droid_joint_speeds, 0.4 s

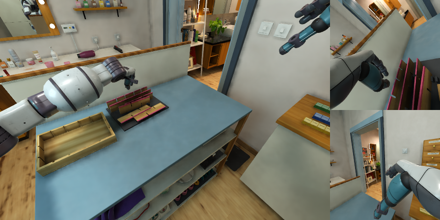R joints 80 52 -12 133 42 -91 77, 679 -278 1328, 62 38 -69, 77 -48 42, 119, tips 21 -14 152, 30 130 154, 6 130 155. L joints 92 46 -61 89 28 -61 38, 948 323 975, 32 23 -92, -95 8 -31, 13, tips 22 -41 153, 30 -74 154, 6 -75 154. Torso joints 433. Base. Camera 222 11 1398, 77 10 -63, 13 -99 0

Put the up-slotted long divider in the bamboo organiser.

[-0.01, 0.00, 0.00, 0.00, 0.00, 0.01, 0.00, 0.00, 0.000, 0.000, 0.000, 0.000, 0.000, 0.000, 0.000, 0.000, 0.000, 0.20, -0.47, -0.15, -0.43, -0.42, -1.13, 0.39, 0.89, 0.000, 0.000, 0.000, 0.000, 0.000, 0.000, 0.000, 0.000, 0.000, 0.003, 0.000, 0.000, 0.000]
